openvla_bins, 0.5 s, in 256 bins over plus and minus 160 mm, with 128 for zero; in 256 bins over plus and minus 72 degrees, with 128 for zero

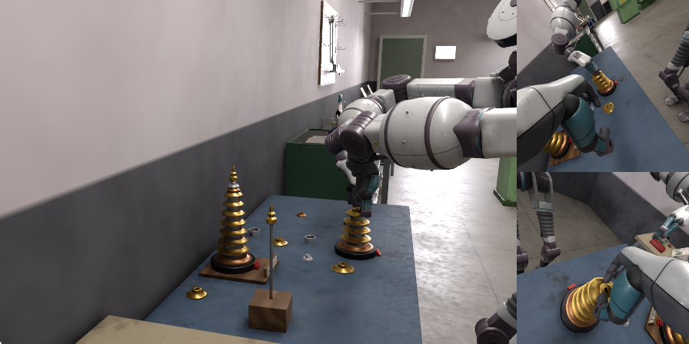R 331 127 1590, 0 98 18, 24 17 -95, 16, tips 24 32 134, 26 81 136, 9 56 78. L 276 105 1240, -1 97 24, -17 23 -96, 31, tips 23 -23 135, 24 -94 137, 9 -54 93. Base. Camera 603, 1 -98 -21

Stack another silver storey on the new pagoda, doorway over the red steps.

128 128 128 128 128 128 64 128 120 129 127 137 127 128 127 134 128 128 128 128 128 128 67 128 128 128 128 128 128 128 128 128 128 128 128
